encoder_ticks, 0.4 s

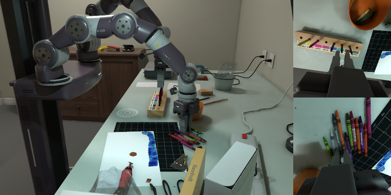R joints 1 56 18 60 0 46 42, 574 -201 15, 0 0 -100, -68 -73 0, 12. L joints -24 31 16 88 0 45 24, 461 9 131, 0 0 -100, 0 -100 0, 16. Torso joints 627. Base. Camera 539 -1031 442, -13 93 -34, 99 13 -1
2063,2680,2254,2730,2047,2577,2524,12,1773,2398,2225,3053,2048,2562,2322,16,627,0,0,2048

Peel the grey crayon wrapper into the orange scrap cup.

2065,2684,2252,2726,2047,2580,2522,6,1773,2398,2225,3052,2048,2564,2322,16,627,0,0,2048
